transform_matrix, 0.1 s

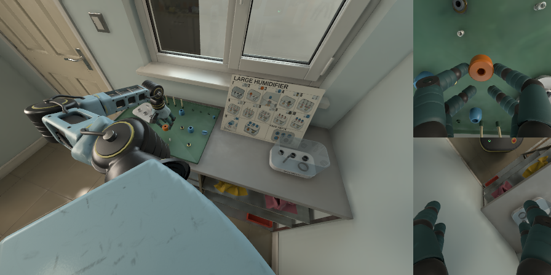R 431 -197 347, 0 0 -100, 0 100 0, 112, tips 19 -66 131, 19 66 131, -19 66 131, -19 -66 131. L 226 613 66, 6 5 -100, -62 78 0, 29, tips 19 21 131, 19 -24 131, -19 -16 129, -19 16 129. Base. Head 54 52. Camera 96 62 618, 36 50 -79, 81 -59 0
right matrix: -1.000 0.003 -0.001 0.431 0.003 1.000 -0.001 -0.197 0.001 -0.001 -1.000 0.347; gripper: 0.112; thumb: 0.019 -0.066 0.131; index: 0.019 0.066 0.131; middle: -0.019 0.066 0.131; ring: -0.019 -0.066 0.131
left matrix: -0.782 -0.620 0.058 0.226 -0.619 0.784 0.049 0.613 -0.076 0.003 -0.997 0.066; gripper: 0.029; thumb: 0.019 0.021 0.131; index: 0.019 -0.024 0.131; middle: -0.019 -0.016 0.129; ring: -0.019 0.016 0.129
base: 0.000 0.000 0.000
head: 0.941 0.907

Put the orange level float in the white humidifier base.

right matrix: -1.000 0.003 0.000 0.431 0.003 1.000 0.001 -0.197 0.000 0.001 -1.000 0.347
left matrix: -0.782 -0.621 0.054 0.223 -0.619 0.784 0.047 0.611 -0.072 0.003 -0.997 0.124; gripper: 0.014; thumb: 0.019 0.011 0.128; index: 0.019 -0.008 0.126; middle: -0.019 -0.009 0.127; ring: -0.019 0.009 0.127
